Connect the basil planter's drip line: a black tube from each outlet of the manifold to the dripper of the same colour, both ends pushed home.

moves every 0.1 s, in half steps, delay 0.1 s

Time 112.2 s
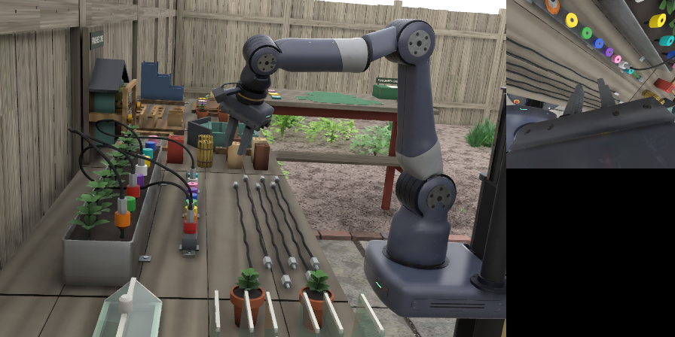C515 R495574564481593532417468546029e587506567

R509552615535470471500
R509552613535470471500
R507552615535470471500
R505552615535470473500
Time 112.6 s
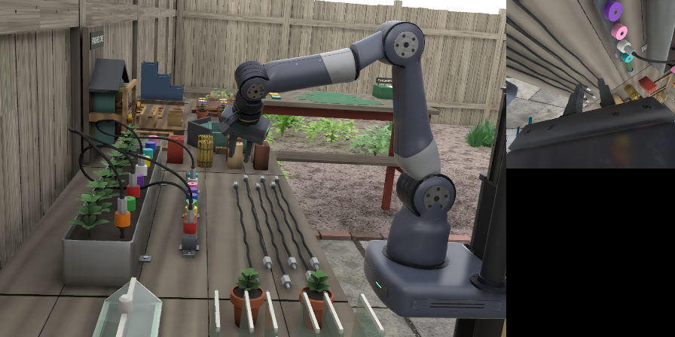C515 R498586589492585552404480518029e582507570

R503552609533470475500
R501554591524478480500
R500554566515486489500
R498542542509492495500
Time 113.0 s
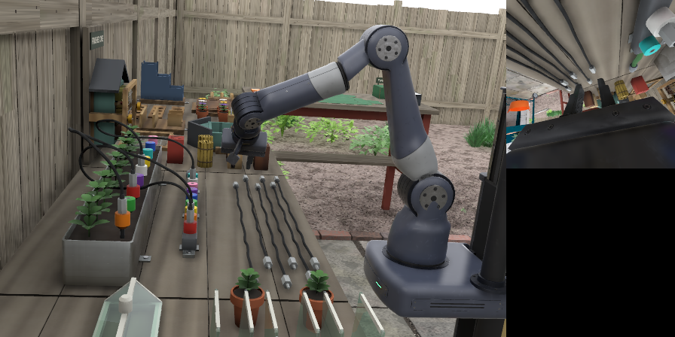C515 R499599613495572569400498494029e573511574

R500528522504498498500
R499514508
hold
hold
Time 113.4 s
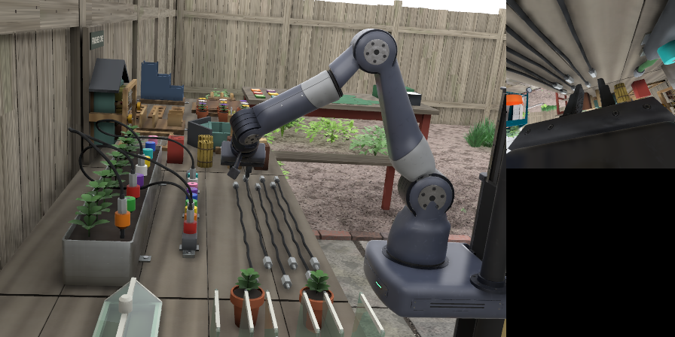C515 R498604618495571571400500492029e570512575

R502500500
hold
R499504508
R496514520500498500500
R493526533500496500500
R490532541500496500500
